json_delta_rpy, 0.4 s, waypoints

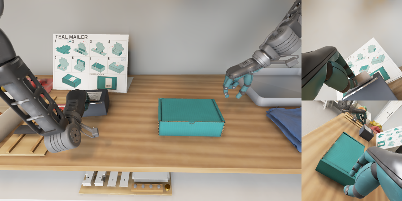R -112 -176 129, 1 3 -100, 49 87 3, 14, tips 15 27 125, 16 67 125, 6 44 74, -10 40 66. L 137 327 100, 80 -28 -53, -50 18 -85, 0, tips 15 -40 124, 17 -51 125, 7 -44 66, -10 -41 58. Base. Camera -486 324 471, 76 -33 -55, -41 -91 -1

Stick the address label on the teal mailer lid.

{"right": {"position": {"x": -0.1, "y": 0.5, "z": -0.1}, "rotation": {"roll": 0.0, "pitch": 0.2, "yaw": -0.1}, "thumb": {"thumb_x": 0.2, "thumb_y": 0.0, "thumb_z": 0.0}, "index": {"index_x": -0.2, "index_y": 0.1, "index_z": 0.0}, "middle": {"middle_x": -0.1, "middle_y": 0.1, "middle_z": -0.3}, "ring": {"ring_x": -0.5, "ring_y": -0.1, "ring_z": -0.2}}, "left": {"position": {"x": 15.5, "y": -5.0, "z": 57.3}, "rotation": {"roll": 0.3, "pitch": 0.5, "yaw": 0.1}, "thumb": {"thumb_x": 0.0, "thumb_y": -5.8, "thumb_z": -1.9}, "index": {"index_x": 1.4, "index_y": 7.4, "index_z": -2.6}, "middle": {"middle_x": 0.0, "middle_y": -0.8, "middle_z": -0.9}, "ring": {"ring_x": 0.0, "ring_y": 0.0, "ring_z": 0.2}}}
